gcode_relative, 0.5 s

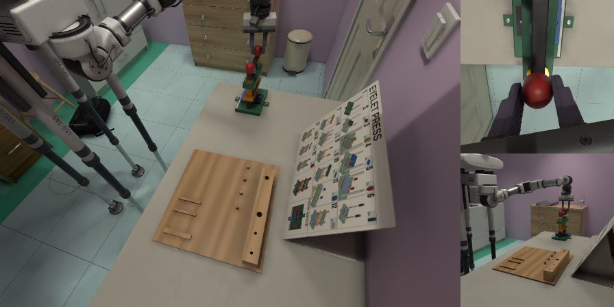R 728 306 209, 0 0 -100, -98 -20 0, 32. Base. Camera 851 -489 639, -19 56 -81, 97 26 -5

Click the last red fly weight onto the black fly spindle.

G91 G1 X0.1 Y-0.1 Z-18.1 A0.0 B0.0 C0.0 S20.3
